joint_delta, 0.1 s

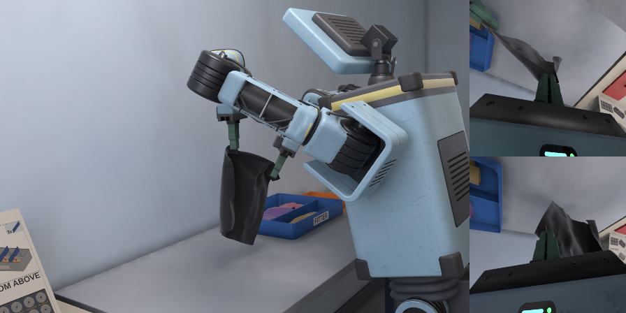R joints 118 32 -96 126 -103 69 -118, 404 -36 255, 38 28 -88, -60 80 -1, 2. L joints 138 31 -104 99 -60 90 -101, 427 133 366, 0 -1 -100, -25 97 -1, 3. Torso joints 497. Base. Camera -451 1272 534, 60 -78 -14, -79 -60 -5

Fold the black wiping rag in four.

R530500528494616539435498 L499536510577497491502503 B500500500
